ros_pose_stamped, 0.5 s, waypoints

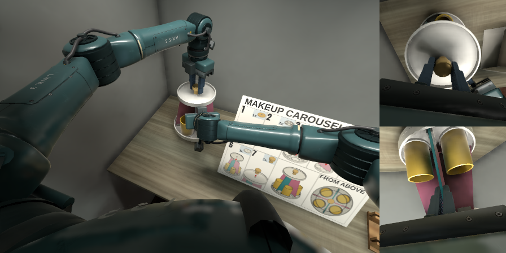R 549 144 141, 74 34 -57, -42 91 0, 4. L 610 172 222, 0 0 -100, -48 -88 0, 32. Base. Head 19 48. Camera 104 26 588, 63 22 -74, 33 -95 0
right_pose: {position: {x: 0.5494, y: 0.1439, z: 0.1409}, orientation: {x: -0.190, y: 0.866, z: 0.100, w: 0.452}}
right_gripper: {position: 0.0038}
left_pose: {position: {x: 0.6101, y: 0.1718, z: 0.2218}, orientation: {x: -0.969, y: 0.249, z: 0.000, w: 0.000}}
left_gripper: {position: 0.0322}
base: {forward: 0.0000, left: 0.0000, turn_left: 0.000}
head: {pan: 0.331, tilt: 0.838}

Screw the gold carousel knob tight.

right_pose: {position: {x: 0.5491, y: 0.1439, z: 0.1411}, orientation: {x: -0.190, y: 0.866, z: 0.100, w: 0.451}}
right_gripper: {position: 0.0002}
left_pose: {position: {x: 0.6104, y: 0.1710, z: 0.2207}, orientation: {x: -0.702, y: 0.712, z: 0.001, w: 0.000}}
left_gripper: {position: 0.0283}
head: {pan: 0.333, tilt: 0.837}
